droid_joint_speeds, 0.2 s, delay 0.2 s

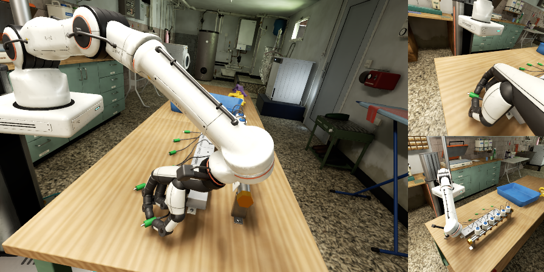R joints 35 73 45 -52 131 162, 488 -373 26, -32 -22 -92, -55 83 -1, 1, tips 24 50 155, 26 80 157, 9 63 90, -15 61 80, -32 59 73. Torso joints 501. Base. Camera 538 -714 421, 12 90 -42, 99 -7 12

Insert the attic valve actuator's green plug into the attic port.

[0.17, -0.34, 0.37, 0.57, -0.25, -0.20, 1.00, 0.000, 0.018, -0.013, 0.001, -0.023, -0.015, 0.000, 0.000, 0.000, 0.002, -0.001, 0.004, 0.000, 0.000, 0.000, 0.000, 0.000, 0.000, 0.00]
